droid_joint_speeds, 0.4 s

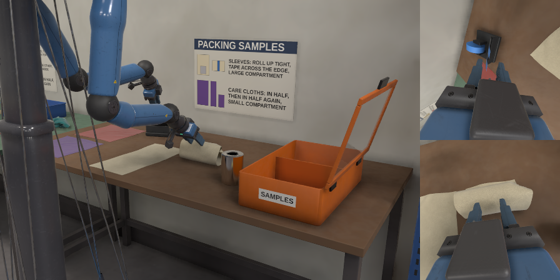R joints 1 -18 100 1 -32 -2, 485 -218 96, 77 0 -64, 0 -100 0, 43. L joints -16 19 81 -21 -72 -51, 653 136 181, 53 21 -82, -76 -30 -57, 34. Torso joints 831. Base. Camera -868 -1178 560, 80 53 -27, 55 -83 0

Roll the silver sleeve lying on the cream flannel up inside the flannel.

[0.00, 0.14, -0.16, 0.00, 0.03, 0.00, 0.54, 0.00, -0.01, 0.02, 0.00, -0.01, 0.00, 0.64, 0.000, 0.000, 0.000, 0.000]
